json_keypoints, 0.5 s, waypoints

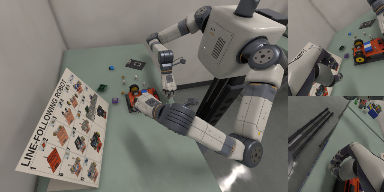R 338 42 52, 0 0 -100, 1 100 0, 5, tips 15 35 124, 23 55 126, 6 55 125, -10 41 59, -22 41 53. L 537 210 188, 13 -31 -94, -36 87 -34, 11, tips 15 -29 124, 15 -66 126, 6 -43 75, -10 -40 65, -21 -39 59. Base. Camera 646 549 657, -20 -65 -73, -97 25 4
{"right": {"points": [338.0, 42.0, 172.0, 337.7, 29.2, 52.0, 337.9, 54.6, 52.0], "thumb": [15.2, 34.7, 124.1], "index": [23.3, 55.3, 125.7], "middle": [5.6, 55.0, 125.4], "ring": [-9.9, 40.7, 58.7], "little": [-21.7, 41.2, 53.0]}, "left": {"points": [520.6, 247.2, 300.6, 531.1, 223.0, 182.5, 542.0, 196.3, 192.9], "thumb": [15.1, -29.0, 124.2], "index": [15.0, -66.1, 126.2], "middle": [6.4, -43.2, 74.5], "ring": [-9.6, -40.3, 65.5], "little": [-21.5, -38.9, 59.3]}, "base": [0.0, 0.0, 0.000]}

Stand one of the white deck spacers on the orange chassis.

{"right": {"points": [423.2, 50.2, 246.6, 423.2, 38.4, 126.8, 425.0, 58.3, 126.5], "thumb": [15.5, 40.3, 123.0], "index": [22.6, 52.1, 124.6], "middle": [6.3, 52.3, 124.5], "ring": [-10.0, 41.0, 57.9], "little": [-21.2, 41.5, 52.2]}, "left": {"points": [520.7, 247.3, 300.5, 531.2, 223.3, 182.3, 542.2, 196.3, 192.9], "thumb": [15.2, -29.1, 124.2], "index": [14.8, -65.8, 126.1], "middle": [6.3, -43.2, 74.6], "ring": [-9.7, -40.4, 65.7], "little": [-21.1, -39.7, 58.7]}, "base": [0.0, 0.1, 0.000]}
